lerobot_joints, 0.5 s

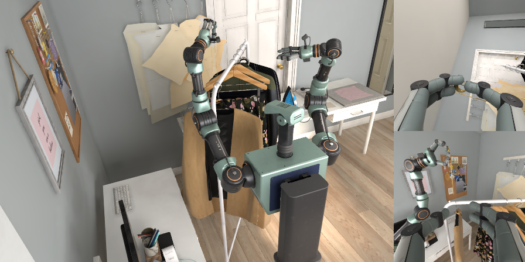R joints 107 20 94 -101 108 -72, 404 -165 1009, 58 80 -15, 81 -58 1, 36, tips 0 -27 145, 12 26 147, -12 26 147. L joints 115 4 64 49 -74 -2, 547 116 1167, 68 -67 29, 20 -20 -96, 7, tips 0 17 129, 12 -1 130, -12 -14 132. Torso joints 835. Camera -905 595 1545, 83 -19 -53, -28 -95 -10
{"right_j1.pos": 106.6, "right_j2.pos": 20.5, "right_j3.pos": 94.3, "right_j4.pos": -100.6, "right_j5.pos": 108.5, "right_j6.pos": -72.3, "right_grip.pos": 29, "right_thumb_x.pos": 0.0, "right_thumb_y.pos": -27.0, "right_thumb_z.pos": 145.4, "right_index_x.pos": 11.5, "right_index_y.pos": 26.2, "right_index_z.pos": 146.5, "right_middle_x.pos": -11.5, "right_middle_y.pos": 26.2, "right_middle_z.pos": 146.5, "left_j1.pos": 115.2, "left_j2.pos": 4.3, "left_j3.pos": 63.8, "left_j4.pos": 48.9, "left_j5.pos": -73.9, "left_j6.pos": -2.3, "left_grip.pos": 5, "left_thumb_x.pos": 0.0, "left_thumb_y.pos": 16.6, "left_thumb_z.pos": 129.5, "left_index_x.pos": 11.5, "left_index_y.pos": -0.8, "left_index_z.pos": 130.0, "left_middle_x.pos": -11.5, "left_middle_y.pos": -13.9, "left_middle_z.pos": 132.4, "t1.pos": 834.8}

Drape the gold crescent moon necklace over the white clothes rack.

{"right_j1.pos": 106.6, "right_j2.pos": 20.5, "right_j3.pos": 94.3, "right_j4.pos": -100.6, "right_j5.pos": 108.5, "right_j6.pos": -72.3, "right_grip.pos": 29, "right_thumb_x.pos": 0.0, "right_thumb_y.pos": -26.4, "right_thumb_z.pos": 144.7, "right_index_x.pos": 11.5, "right_index_y.pos": 26.8, "right_index_z.pos": 147.1, "right_middle_x.pos": -11.5, "right_middle_y.pos": 26.6, "right_middle_z.pos": 146.8, "left_j1.pos": 112.2, "left_j2.pos": 7.7, "left_j3.pos": 61.5, "left_j4.pos": 65.8, "left_j5.pos": -74.9, "left_j6.pos": -7.8, "left_grip.pos": 0, "left_thumb_x.pos": 0.0, "left_thumb_y.pos": 14.1, "left_thumb_z.pos": 128.5, "left_index_x.pos": 11.5, "left_index_y.pos": -0.7, "left_index_z.pos": 130.1, "left_middle_x.pos": -11.5, "left_middle_y.pos": -9.0, "left_middle_z.pos": 130.1, "t1.pos": 834.8}
